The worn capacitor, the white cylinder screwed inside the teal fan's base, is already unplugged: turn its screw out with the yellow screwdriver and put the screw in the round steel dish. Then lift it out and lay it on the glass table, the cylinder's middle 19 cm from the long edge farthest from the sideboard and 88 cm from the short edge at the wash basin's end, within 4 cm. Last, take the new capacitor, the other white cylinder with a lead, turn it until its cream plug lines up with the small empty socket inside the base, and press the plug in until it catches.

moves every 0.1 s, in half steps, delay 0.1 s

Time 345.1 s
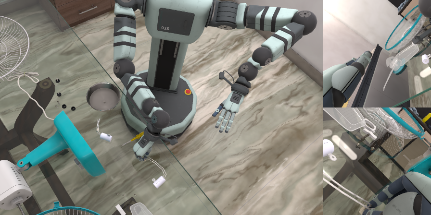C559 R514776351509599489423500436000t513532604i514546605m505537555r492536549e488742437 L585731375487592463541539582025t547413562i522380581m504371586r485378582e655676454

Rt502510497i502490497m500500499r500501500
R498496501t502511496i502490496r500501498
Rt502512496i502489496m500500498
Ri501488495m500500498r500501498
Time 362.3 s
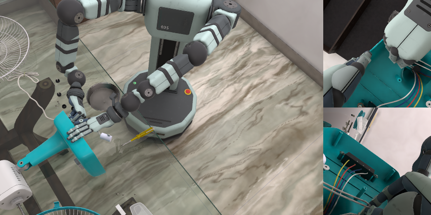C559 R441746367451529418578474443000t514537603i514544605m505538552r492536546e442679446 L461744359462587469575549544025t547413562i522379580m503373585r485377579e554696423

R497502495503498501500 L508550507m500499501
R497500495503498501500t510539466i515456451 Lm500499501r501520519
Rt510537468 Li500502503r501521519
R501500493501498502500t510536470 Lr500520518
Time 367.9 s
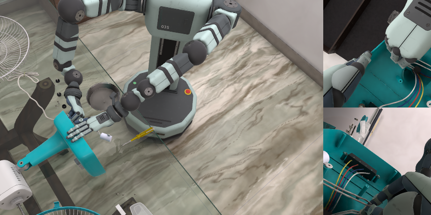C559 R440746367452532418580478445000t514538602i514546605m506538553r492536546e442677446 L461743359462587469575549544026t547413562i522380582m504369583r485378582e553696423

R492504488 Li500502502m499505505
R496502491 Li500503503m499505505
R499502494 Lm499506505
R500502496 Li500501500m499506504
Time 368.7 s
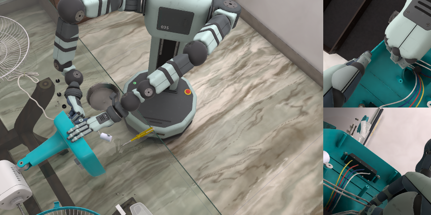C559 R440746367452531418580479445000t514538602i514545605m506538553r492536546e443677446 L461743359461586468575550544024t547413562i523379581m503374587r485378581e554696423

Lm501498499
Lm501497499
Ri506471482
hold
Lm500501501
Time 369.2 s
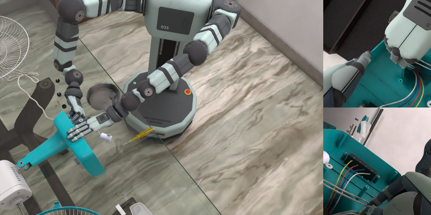C559 R440746367452531418581479445000t514537603i514545605m506538553r492536546e443677446 L461743359461587468575550544025t547413562i523379581m504371585r486378581e554696423

R501502497 Lr501522518
hold
R504502498t503524486i505474484
R504502500t502517492i504481490
Rt501511496i502487495m500500499 Lm499501501
Rt502514494i503484493
Rt503518492i504481491 Li499502501
Rt503523488i505477488m500500501
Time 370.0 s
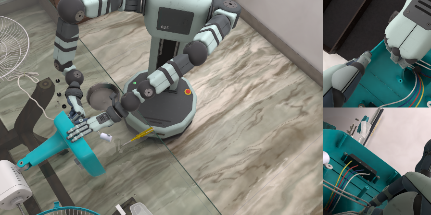C559 R440746367452531418581479445000t513536604i514546605m506538552r492536546e443677446 L461743359461586468575550544025t547413562i523379581m503372586r486378581e554696423

Rt503525486i505475486 Li499502501r500523519
Rt504528483i506472483 Li500500501
Rt504529482i506471482 Li500499500r500522519
Rt504528483 Li500500501
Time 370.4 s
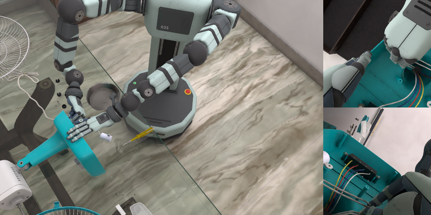C559 R440746367452531418580479444000t513536603i514545605m506538553r492536546e443677446 L461743359461586468575550544025t547413562i522379581m503372586r485378581e554696423

Rt503522489i504477488 Li500502502
R502502499t501508497i501492497 Lm501501501
R501502497t500499500i499500500 Lr501523519
R500502496i500501500
Lm500500501
R502498499t500500499i500501500
R506496504t500498500i499503500 Lm500500501
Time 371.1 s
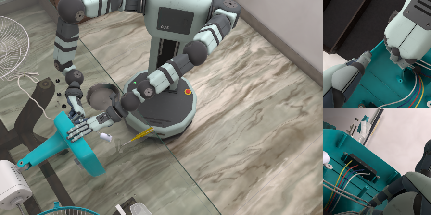C559 R440746367452531418580479445000t513534604i514547606m506538553r492536546e443677446 L461743359461586468575550544024t547413562i522380582m504372586r485378581e554696423

R507496505t500494500i499505499m500499502r500499503 Lm500500501
R507496505t499493500m500499503r500498505 L510552506m500501501
R507496505t500493501i500503500m500499506r500498506 Li501501502
R509496504t500497501m500500504r500499505 Lm500503503
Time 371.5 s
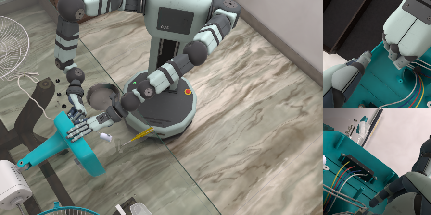C559 R442745369452531418580479444004t513528604i513552605m506537555r492535550e443675447 L461743359461586468575550544026t547413562i522380582m504368582r485378582e554696423

R509496504m500500502r500500504 Li501501501m500503504
R507498505t500501500i500499500m500500502 Li500502502m500504504r501521518
R507498505
R506496504 Li500501500m499504504
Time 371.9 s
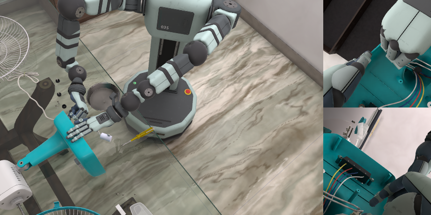C559 R443744371452531418580479444006t513526604i513552605m506537559r492534555e443674447 L461743359461586468575550544026t547413562i523380582m504369583r485378582e554696423

R508498503m500500502 Lm499504504r500520517
R509498504 Li500499499m499503503
R509498504 Lm499504504
R507498505m500500501 Lm499503503
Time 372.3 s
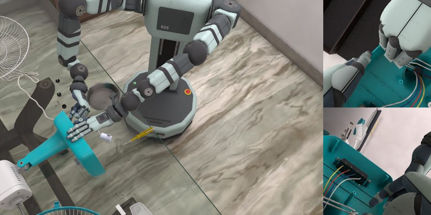C559 R445743372452531418580479445006t513526604i513552605m506537561r492534555e443673448 L461743359461586468575550544025t547413562i523380582m504370585r485379583e554695423

R506498504 Lm500504504r501519516
R509498504 Lm500504502
R509498504 Lm500505503
R509498504 Lm500503501r501519516
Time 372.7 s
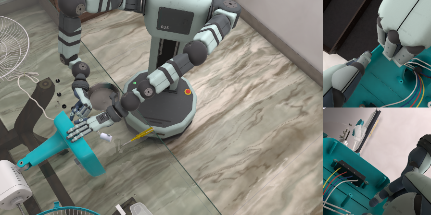C559 R447742374452531418580479444006t513526604i513552605m506537562r492534555e444672448 L461743359461587468575550544024t547413562i523380582m504372587r485378582e554695423

R509498504 Li499500500m500501499
R509498504 Lm500499498
R509498504 Lm500498500
R509500504 Lm500498500r500521518
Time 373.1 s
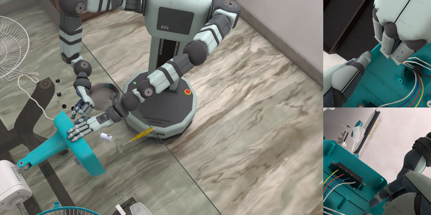C559 R448741376452531418580479444005t513526604i513552605m506537562r492534555e444671449 L461743359462587468575550544024t547413562i523379581m504373586r485377581e554696423

R508498503 Lm500499500
R505498502 Lm500501501
hold
Lm500499500r501522518
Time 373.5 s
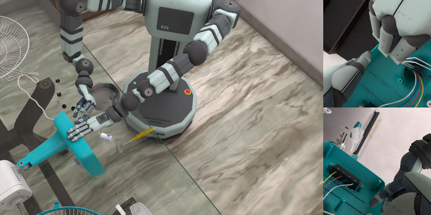C559 R450740377452531418580479445005t513526604i513552605m506537562r492534555e444670449 L461743359462587468575550544025t547413562i522379581m504372586r485378581e554696423

Lm500499500
hold
Li500501501m500503503r501522518
R504500503t500497500i500503500 L510546506m500504505
R512490519t500494500i500506500e482494522 L510526506
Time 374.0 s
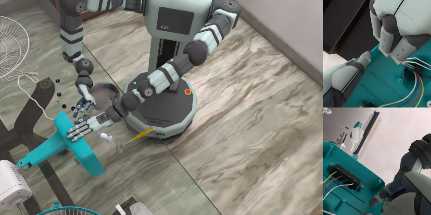C559 R450740377452531418580479445005t513526604i513552605m506537562r492534555e444670449 L461743359461586468575550544026t547413562i522379581m504369583r485378581e554696423

R513478536t500491500i500510500e464486545 L513506507m500502503
R500468549t500489500i499511500e451482567 L515486508m500501502
R481464556e457476571 L520472508m500501501r500520516
R463460561 L534464510507496496500m500498498r500519515
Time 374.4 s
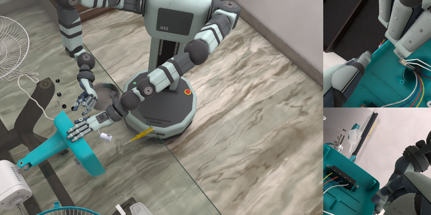C559 R451736383452531418580479444019t513518604i513561605m506537562r492534555e437667458 L461741359463589471576546545024t547413562i522380582m504371587r486382586e555692423

R454462556 L554466514504494498500m500498498
R455470545e481476561 L580472516502490499500r499510507
R468480529e482488554 L597476519502488499500m500498497r498505503
R483492515e488498530 L602476521503488501500r499494495
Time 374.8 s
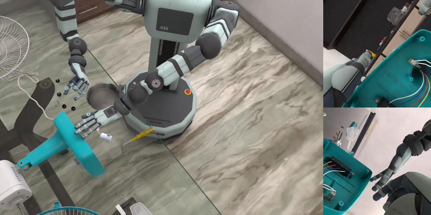C559 R442729394452531418581478445025t513513604i512565605m506537562r492534555e433660472 L471734362466589471575544548025t547413562i522380582m504371586r486396598e565679421

L602474521502490499500m500500499r500485488
L602474521502490499500m500501501r500485487
R503498501 L605476522501488497500r500490491
R504498503 L603478523499488498500r500494494
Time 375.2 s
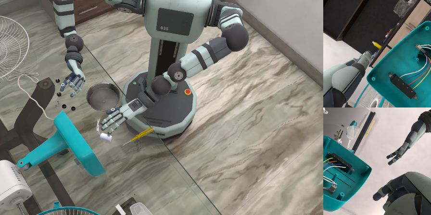C559 R439728396452531418580478445025t513513604i512565605m506537562r492534555e431660476 L493729366468590469571544555025t547413562i522380582m504371585r485385589e585667421

L602480521500488500500r500496496e585472518
L603484518500488500500e584478521
L602488516499486498500e578480526
L597488516499486498500e572484529
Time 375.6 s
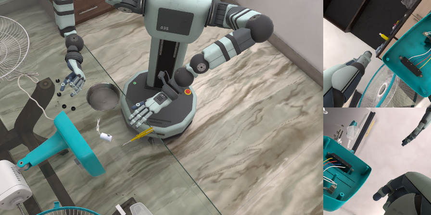C559 R440728396452531418580478445025t513513604i512565605m506537562r492534555e431660476 L514725370471590466566544561025t547413562i522380582m504371585r485379583e603659425

L587492517501486497500e563490529
L565494514502490499500
L545496509500494500500
L524498504500496500500
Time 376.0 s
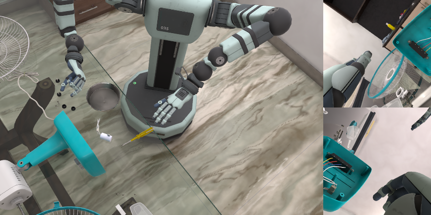C559 R440728396452531418580478445025t513513604i512565605m506537562r492534555e431660476 L532723373475590464560544567025t547413562i522380582m504371585r485379582e617657432

L507498501
hold
hold
hold
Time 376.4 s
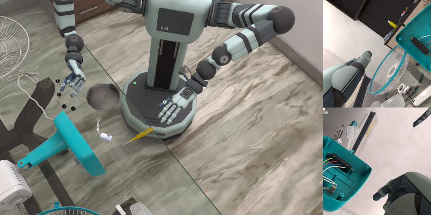C559 R440728396452531418580478445025t513513604i512565605m506537562r492534555e431660476 L535723373476590463559544568025t547413562i522380582m504371585r485379582e619657433

hold
R502498504
R501496506 L500500500
hold
hold
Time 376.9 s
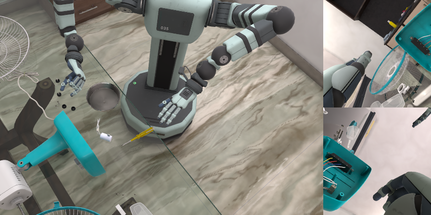C559 R440728396452531418580478445025t513513604i512565605m506537562r492534555e431660476 L535723373476590463559543568025t547413562i522380582m504371585r485379582e619657433

hold
hold
L504500503
hold
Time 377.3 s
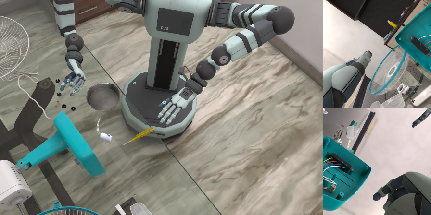C559 R440728396452531418580478445025t513513604i512565605m506537562r492534555e431660477 L535723373476590463559544568025t547413562i522380582m504371585r485379582e619657433

hold
hold
hold
hold
